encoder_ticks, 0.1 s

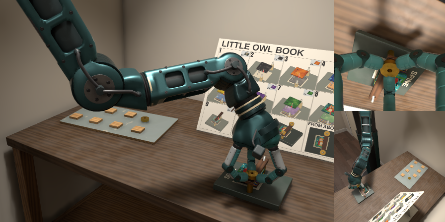R joints 24 18 79 -35 -73 -118, 471 -240 902, 5 -2 -100, -14 99 -3, 21, tips 0 -19 136, 16 9 135, -16 9 136. Torso joints 811. Base. Camera -104 -585 1330, 63 68 -39, 74 -67 2
2322,2258,2943,1653,1212,705,21,0,-19,136,16,9,135,-16,9,136,811,0,0,2048

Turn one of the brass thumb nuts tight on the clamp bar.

2306,2329,2834,1591,1036,993,6,0,-14,133,10,6,131,-10,6,131,811,0,0,2048
